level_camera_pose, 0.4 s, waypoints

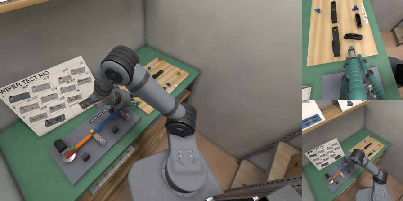R -94 665 518, 40 74 54, 92 -33 -22, 35. Camera 731, 0 79 61, 100 0 0
R476666379540574554592467478035

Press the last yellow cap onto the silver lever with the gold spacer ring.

R481675385541574552591467476036
